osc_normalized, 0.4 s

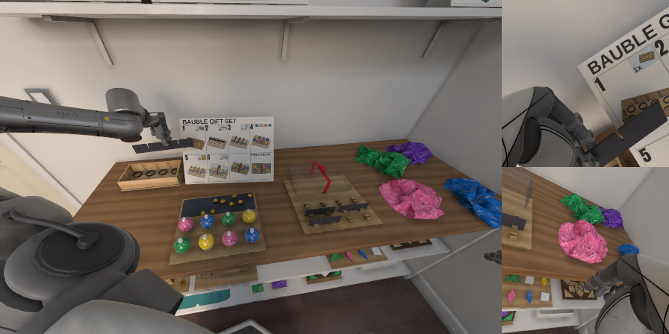R 477 -400 958, 0 0 -100, 100 0 0, 104, tips 9 -10 133, 25 112 135, 6 113 135, -11 113 131. L 501 627 1006, 7 -1 -100, -82 -57 -6, 0, tips 17 -44 134, 26 -58 135, 6 -58 135, -11 -46 60. Base. Head 27 40. Camera 129 39 1375, 68 35 -64, 46 -89 0

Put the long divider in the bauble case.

[0.000, 0.000, 0.002, 0.000, 0.000, 0.000, -1.00, 0.000, 0.000, 0.000, 0.000, 0.000, 0.000, 0.000, 0.000, 0.000, 0.000, 0.000, 0.000, -0.225, 0.476, -0.163, -0.011, -0.026, 0.005, 1.00, 0.000, 0.000, 0.000, 0.000, 0.000, 0.000, 0.000, 0.000, 0.000, 0.000, 0.000, 0.000, 0.000, 0.000, 0.000, 0.000, 0.000]
